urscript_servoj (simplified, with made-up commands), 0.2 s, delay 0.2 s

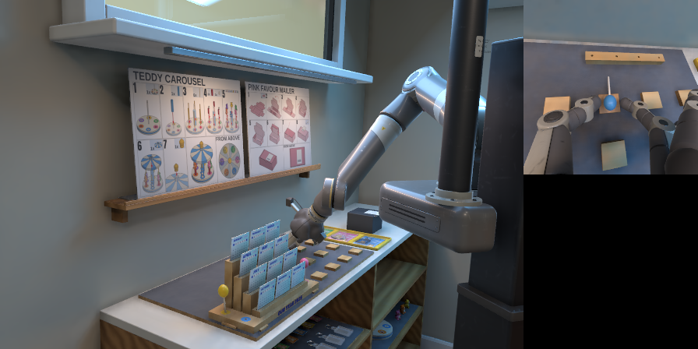R joints 24 69 44 123 35 -52 31, 605 198 40, 61 25 -75, 51 -85 13, 32, tips 0 -29 175, 30 125 157, 0 27 178, -30 123 159. Torso joints 802. Base. Camera -671 697 478, 94 -30 -14, -30 -95 3
servoj([0.4235, 1.2069, 0.7682, 2.1531, 0.6069, -0.9063, 0.5408])
rq_move(201)
set_thumb([0.000, -0.029, 0.175])
set_index([0.030, 0.125, 0.157])
set_middle([0.000, 0.027, 0.178])
set_ring([-0.030, 0.123, 0.159])
set_torso([0.802])
set_base([0.000, 0.000, 0.0000])

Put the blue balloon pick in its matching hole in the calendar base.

servoj([0.4296, 1.2194, 0.7762, 2.1471, 0.6114, -0.9106, 0.5261])
rq_move(207)
set_thumb([0.000, -0.025, 0.175])
set_middle([0.000, 0.023, 0.178])
set_ring([-0.030, 0.125, 0.157])
set_base([0.000, 0.000, 0.0001])
